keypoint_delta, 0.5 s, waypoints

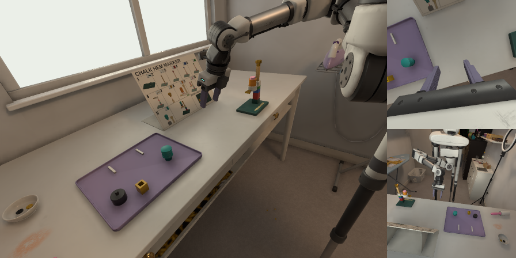R 29 262 619, -21 95 25, 73 -2 68, 57. Base. Camera 436, -6 52 85, 99 11 0

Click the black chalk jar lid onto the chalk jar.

R398520400499499479477501499 B500500500
